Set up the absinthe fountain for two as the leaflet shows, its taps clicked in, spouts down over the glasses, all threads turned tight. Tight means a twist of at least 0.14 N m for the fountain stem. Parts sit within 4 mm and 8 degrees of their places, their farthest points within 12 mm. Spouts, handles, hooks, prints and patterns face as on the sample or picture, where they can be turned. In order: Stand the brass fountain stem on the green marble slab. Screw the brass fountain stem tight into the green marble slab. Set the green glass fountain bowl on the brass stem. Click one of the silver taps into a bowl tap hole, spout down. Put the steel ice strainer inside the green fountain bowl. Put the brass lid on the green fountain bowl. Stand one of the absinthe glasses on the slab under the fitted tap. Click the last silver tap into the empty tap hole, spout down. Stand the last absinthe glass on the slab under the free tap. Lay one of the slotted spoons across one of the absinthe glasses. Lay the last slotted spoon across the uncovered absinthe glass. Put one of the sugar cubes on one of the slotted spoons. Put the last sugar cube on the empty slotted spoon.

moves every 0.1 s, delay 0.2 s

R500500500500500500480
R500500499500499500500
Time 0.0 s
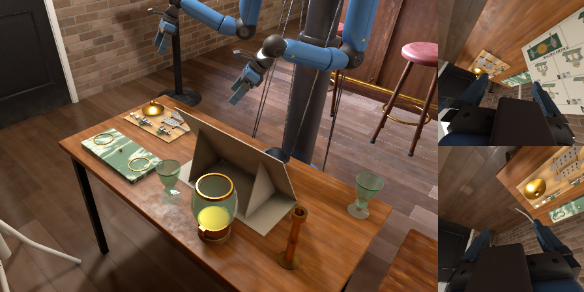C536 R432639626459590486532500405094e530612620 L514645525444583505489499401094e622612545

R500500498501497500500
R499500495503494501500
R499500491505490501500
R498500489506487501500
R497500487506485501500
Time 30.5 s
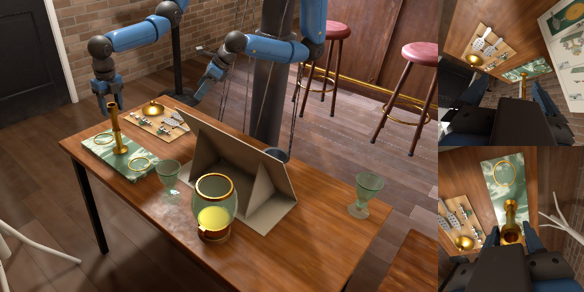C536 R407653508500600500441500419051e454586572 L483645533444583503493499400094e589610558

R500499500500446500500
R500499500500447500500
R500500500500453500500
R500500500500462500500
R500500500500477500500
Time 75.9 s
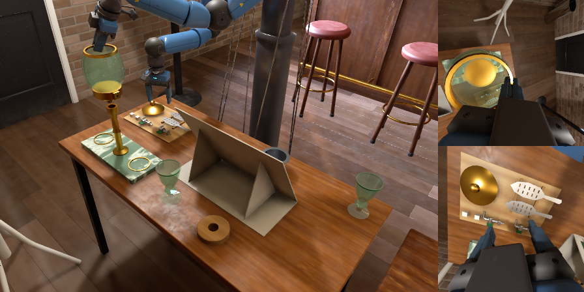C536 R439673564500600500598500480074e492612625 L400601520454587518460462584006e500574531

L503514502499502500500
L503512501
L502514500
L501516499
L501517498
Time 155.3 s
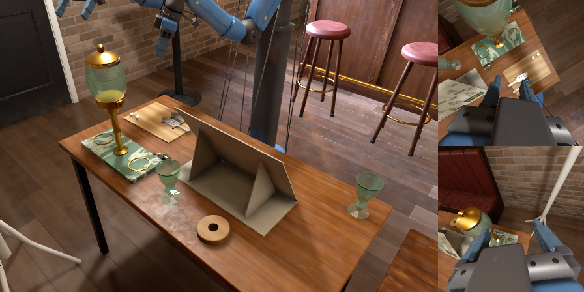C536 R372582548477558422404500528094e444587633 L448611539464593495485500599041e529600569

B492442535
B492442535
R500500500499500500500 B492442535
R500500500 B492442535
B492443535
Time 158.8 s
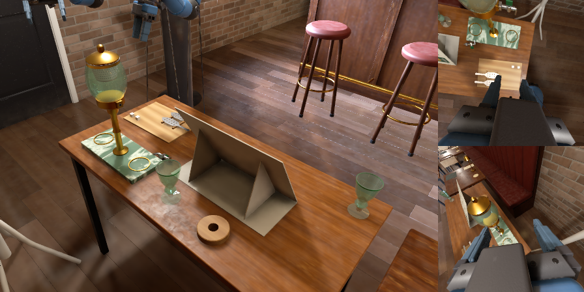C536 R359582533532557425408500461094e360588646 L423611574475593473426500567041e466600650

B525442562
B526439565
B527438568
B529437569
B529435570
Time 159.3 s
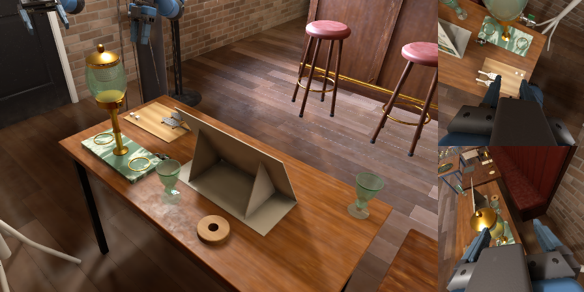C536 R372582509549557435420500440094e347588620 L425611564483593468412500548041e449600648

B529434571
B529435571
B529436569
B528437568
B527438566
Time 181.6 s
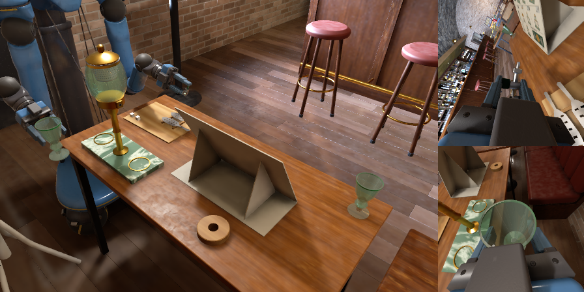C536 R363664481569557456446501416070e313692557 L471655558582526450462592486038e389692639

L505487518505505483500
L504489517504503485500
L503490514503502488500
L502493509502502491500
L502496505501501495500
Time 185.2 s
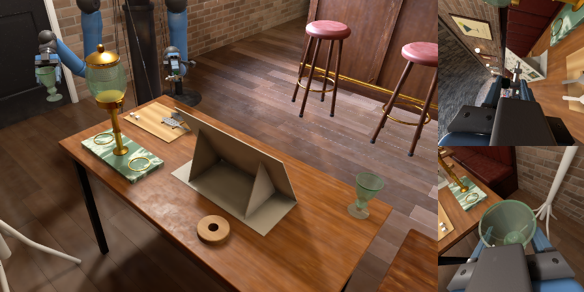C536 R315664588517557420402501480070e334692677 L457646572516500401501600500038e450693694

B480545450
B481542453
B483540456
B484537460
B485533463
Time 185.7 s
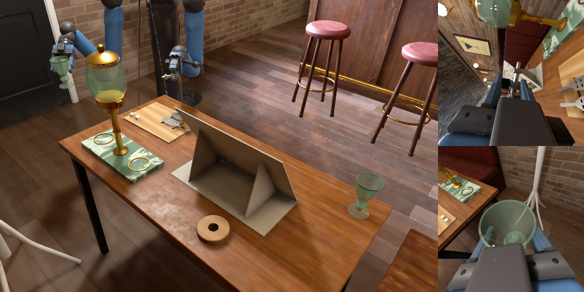C536 R318664618501557418400501500070e354692702 L453646574496500400501600500038e470693695

B487529467
B489526471
B490522476
B491518480
B493513484
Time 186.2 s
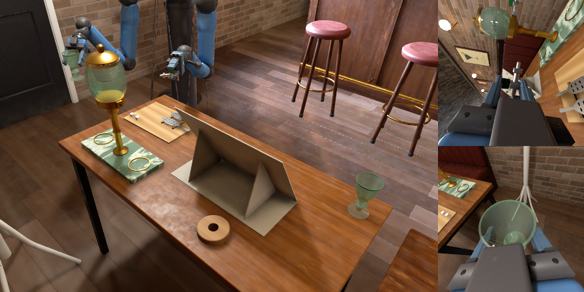C536 R323664638489557419401501513070e370692716 L451646576483500402501600500038e484693694

B495509489
B498505494
B500503497
B502507496
B504515492
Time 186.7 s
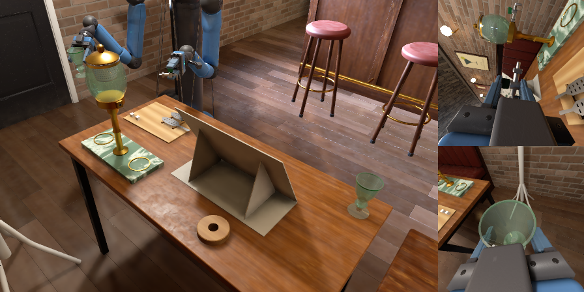C536 R326664646485557419402501519070e377692721 L450646577477500403501600500038e490693693

B507525486
B509533481
B511541477
B514547473
B516552469
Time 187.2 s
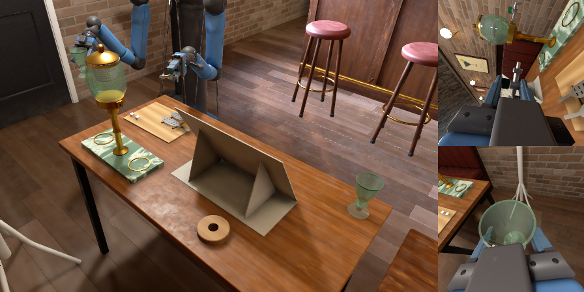C536 R330664645482557420403501523070e385692718 L452646571473500404501600500038e497693685

B517557467
B518561465
B520563463
B520564462
B520565462
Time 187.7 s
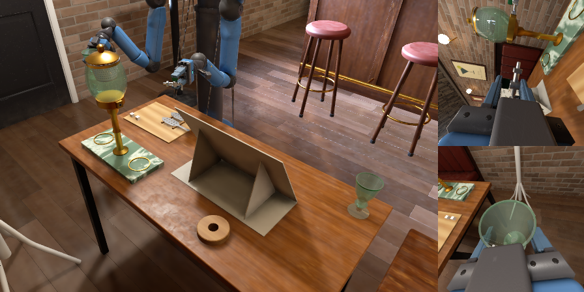C536 R346664641472557423406501534070e409692707 L458646553462500407501600500038e516693661

B520564462
B519561463
B517557466
B516554469
B514548472
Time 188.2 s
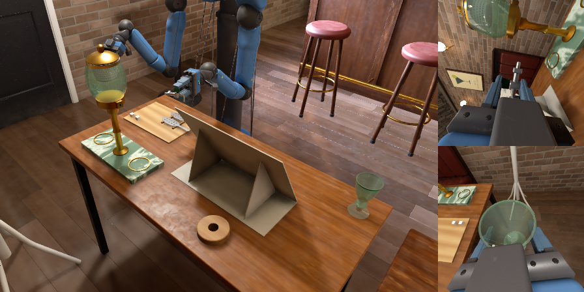C536 R364664634461557428412501548070e435692691 L462647530449500414501600500038e534693629

B512542475
B510534480
B508527484
B505518489
B502510494
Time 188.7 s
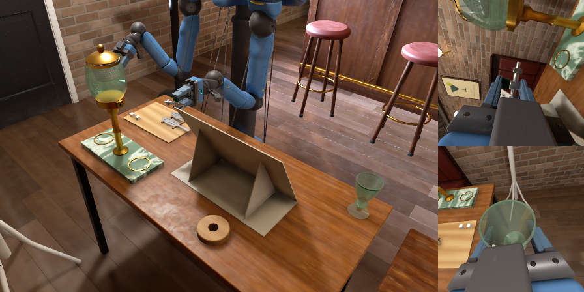C536 R376664628454557432417500556070e452692676 L462647514440500420501600500038e545693605

hold
hold
hold
hold
hold
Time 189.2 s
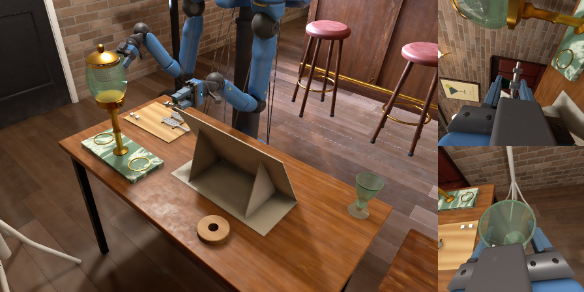C536 R378664627453557433419501558070e456692673 L462646511439500421501600500038e547693600

hold
hold
hold
R501499495
R502500489
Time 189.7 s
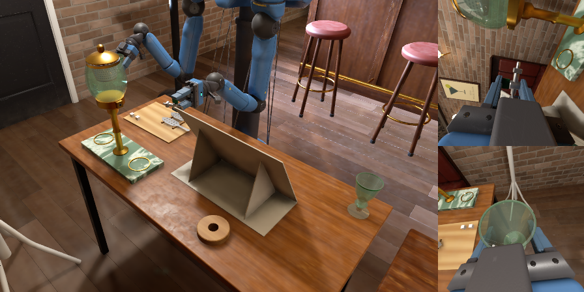C536 R378664627453557433419501558070e456692673 L462646511439500421501600500038e547693600

R504500478500499500500
R505499468499498500500
R506498459499498500500
R508497453500498500500
R509497450500498500500
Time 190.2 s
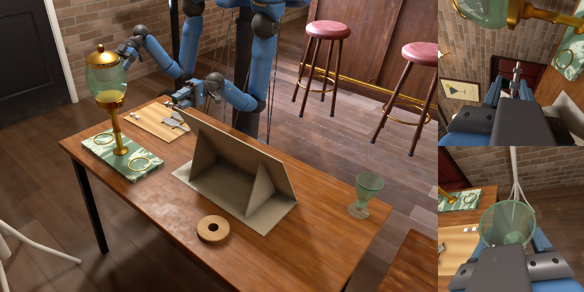C536 R379664617454557432418501557070e455692671 L462646511439500421501600500038e547693600

R508498450499497500500
R507499450499497500500
R505500450500498500500
R505501449500498500500
R505502449500497500500
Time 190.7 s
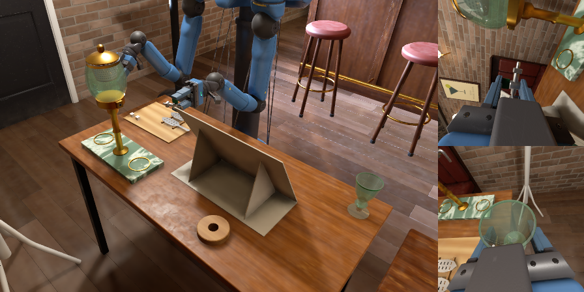C536 R383664590457557430416501554070e451690662 L462646511439500421501600500038e547693600

R504503449499497500500
R503505449499497501500
R503506450500497501500
R503506450
R503506450500498500500
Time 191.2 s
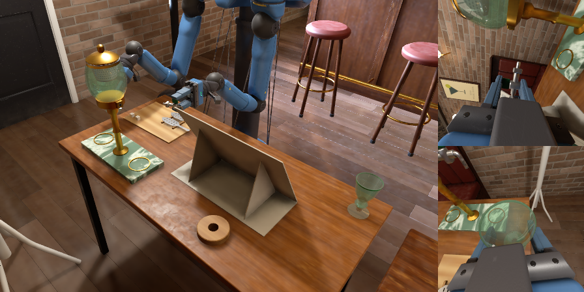C536 R385667561460557428413501549070e447686649 L462646511439500421501600500038e547693600

R502507452500497500500
R500506458
R499505465500498500500
R498503477
R497501487
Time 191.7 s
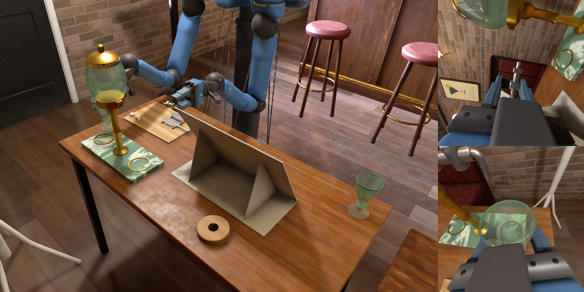C536 R387671535463558427411500546070e445680635 L462647511439500421501600500038e547693600

R497499495
hold
hold
hold
hold
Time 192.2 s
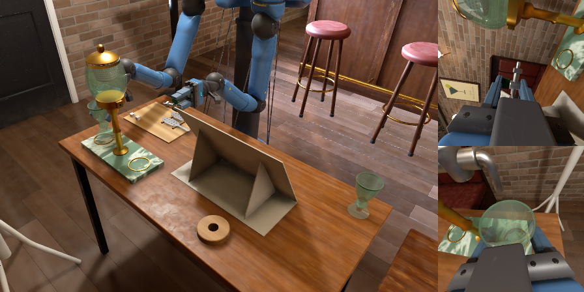C536 R386672527464558427411500545070e443677630 L462646511439500421501600500038e547693600

R498502499
R497506497501500500500
R497507496502500500500
R497506497
R498505498501500500500
R500504500
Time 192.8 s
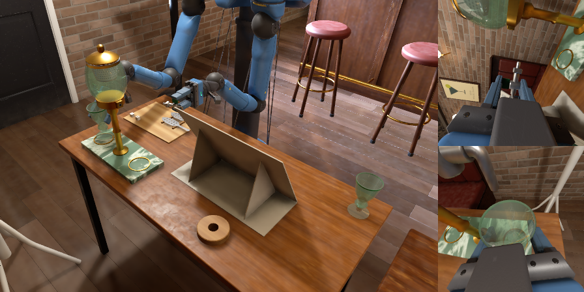C536 R384675526464559428411500545070e443676630 L462646511439500421501600500038e547693600

R500502499
hold
R499499498
R499499497
R499499498499500501500
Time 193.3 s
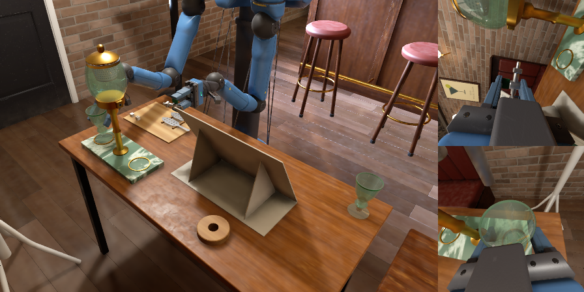C536 R384677525464560428411499545070e442676629 L462646511439500421501600500038e547693600

R500499500497500502500
R501500502496500502500
R502500503495500502500
R502500504496500502500
R502501504497500502500
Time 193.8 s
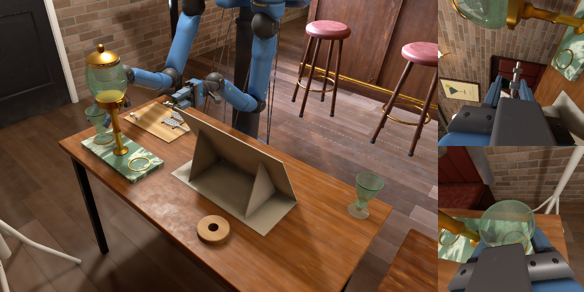C536 R383677525463556426411499545070e443677630 L462647511439500421501600500038e547693600

R501500502
hold
hold
hold
R500501501500500500524
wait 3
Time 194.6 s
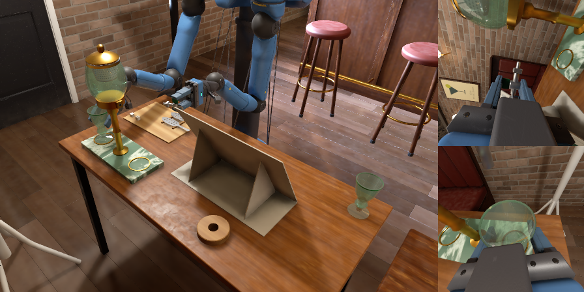C536 R384678526461552424411499545070e445679633 L462646511439500421501600500038e547693600

hold
R500499500
hold
hold
hold
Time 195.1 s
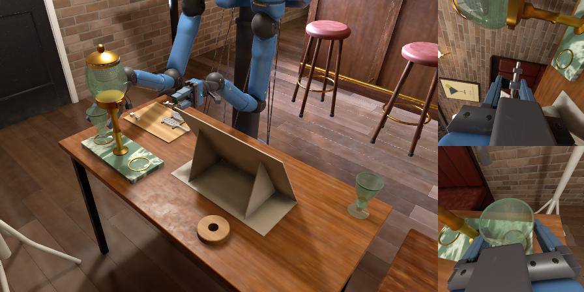C536 R384678526461552424411499545094e445679633 L462646511439500421501600500038e547693600

R502497504 L496498498
R505493509 L492496495
R509487518 L485494489500501500500
R513482525500500500468 L479490484
R514481527 L472487479500501500500
R513482525501500501500 L467486477500501501500
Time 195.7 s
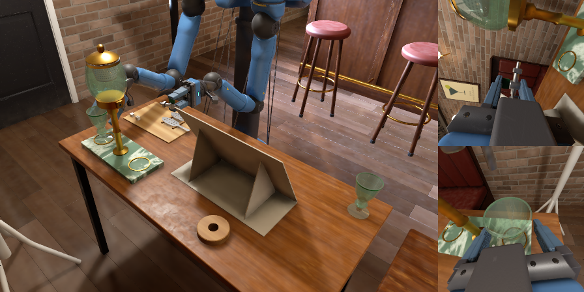C536 R386675530461552424411499545094e446681636 L458645509438500421501600500038e543693597

R509486517502498505500 L469489480500501501500
R504489508503496511500 L473492485500501500500
R502489504504495515500 L481495490500501500500
R502487503504495516500 L488498495
R502487502504494516500 L495499499
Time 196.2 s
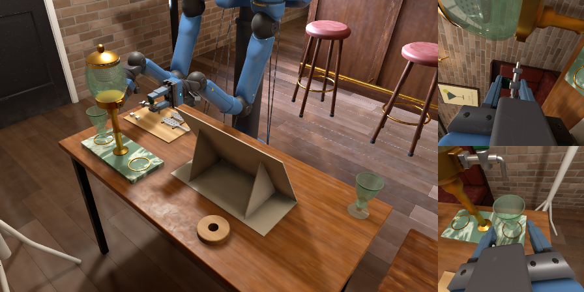C536 R392666541459550424410490542062e449684641 L442639498437500423500600500038e527689584

R502487501504494517500
R501487500503494517500
R501487500503494517500
R501487500503494517500
R501487500503494517500
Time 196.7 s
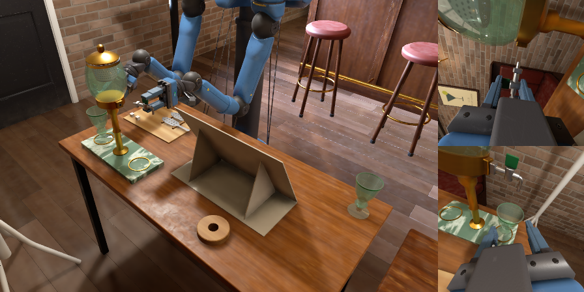C536 R392659542453542423414459530062e451685642 L439639496436500423500600500038e525688582

R501487500503494517500
R502487500502494517500
R502487500502494517500
R502487499502494517500
R502488499502494517500
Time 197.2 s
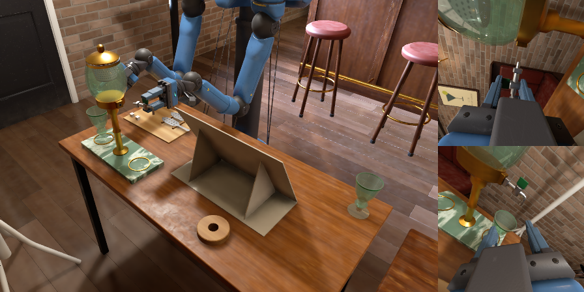C536 R393652542450530419429431518062e452686643 L439639496436500423500600500038e525688582

R502488499502494517500
R501487498502494517500
R501488497502494517500
R501489496501494517500
R501489495501494517500
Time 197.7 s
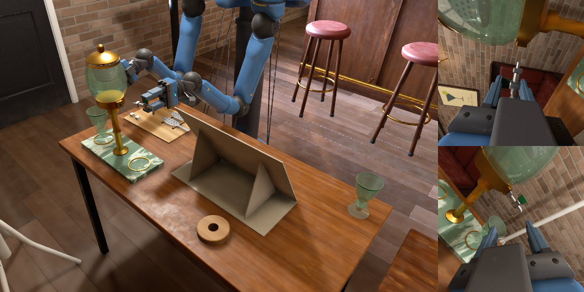C536 R394646541452518414454411508062e453686645 L439639496436500423500600500038e525688582

R501490494501494517500
R501491494501494517500
R500493494501495515500
R499495494501496513500
R499497495501497509500
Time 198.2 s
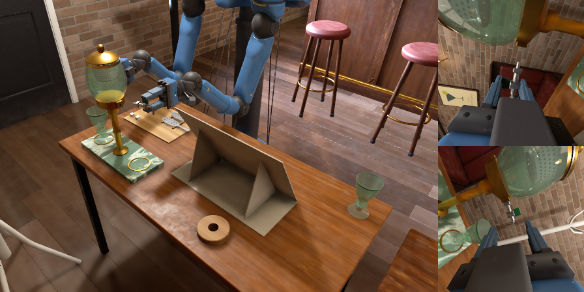C536 R395640538458505409485401502062e452686645 L439639496436500423500600500038e525688582

R500499497500498505500
R500499499500499503500
hold
hold
hold
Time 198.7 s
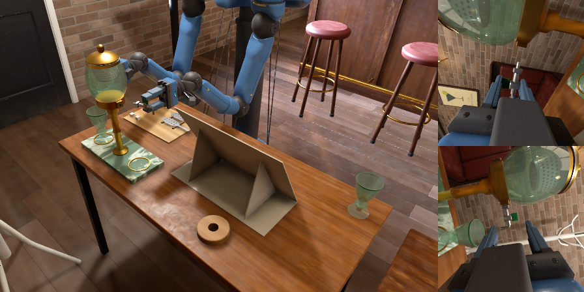C536 R394639536463500407500400500062e451686645 L439639496436500423500600500038e525688582

hold
R499500496
R496500490
R493500482500499499500
R491500477
R491500478
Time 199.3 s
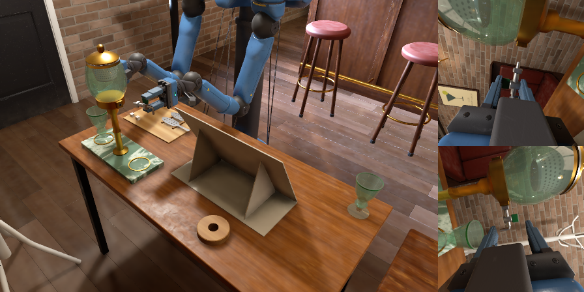C536 R393639533463500407500400500062e450685643 L439639496436500423500600500038e525688582

R493499482
R495499487
R497499492
R498500496
hold
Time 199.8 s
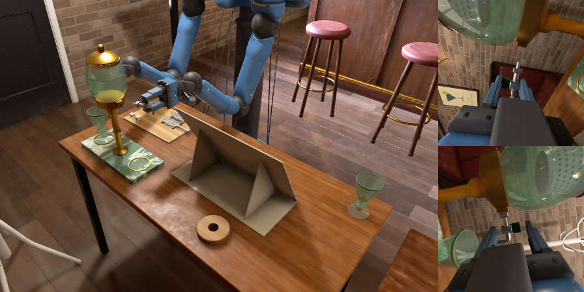C536 R389639522463500407499400500062e446681636 L439639496436500423500600500038e525688582

hold
R501499501500500500464
hold
R500500500
hold
hold
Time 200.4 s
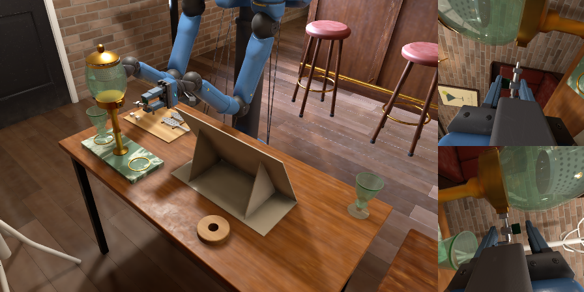C536 R389639522463500407499400500062e446680635 L439639496436500423500600500038e525688582

hold
hold
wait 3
R500500499500499500500
R499500498500497500500
R497500496500493500500
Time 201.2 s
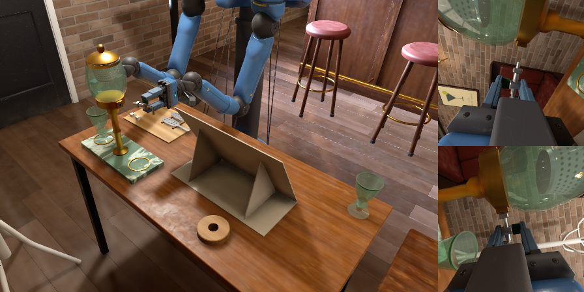C536 R388639522463500407500400500038e446680635 L439639496436500423500600500038e525688582

R496500494500491500500
R496500493500490500500
R496500493500489500500
R496500492501489500500
R496500492500489500500
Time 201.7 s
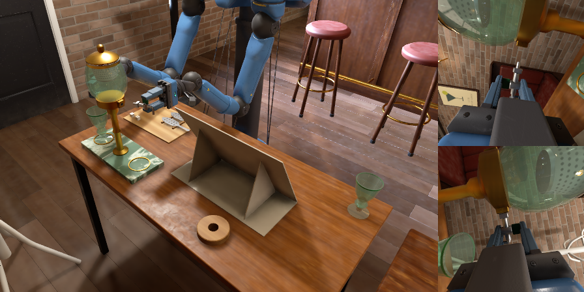C536 R387639519476500403500400500038e441678633 L439639496436500423500600500038e525688582

R497500493500489500500
R497500493501490500500
R498500495500493500500
R499500498500496500500
R500499499
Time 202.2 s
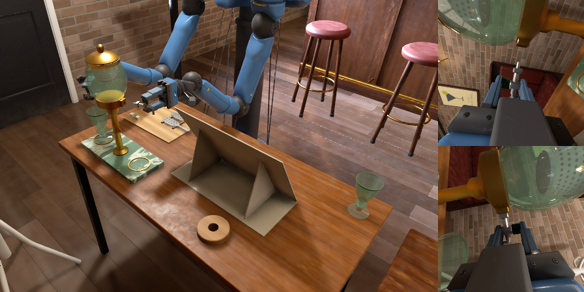C536 R385639515497500400500400500038e433672630 L439639496436500423500600500038e525688582

hold
hold
L496499501
L491500502
L486500504
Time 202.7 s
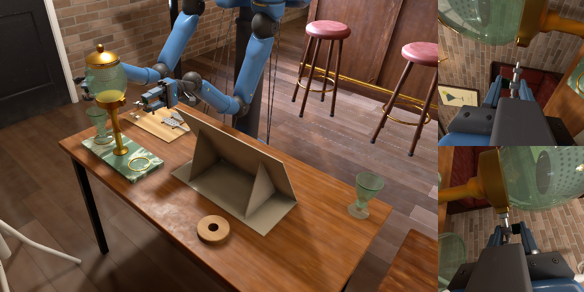C536 R385639514501500400500400500038e431670629 L439639496436500423500600500038e525688582

L484500505500501500500
L487500504
L491499503
L493499503
L494499503
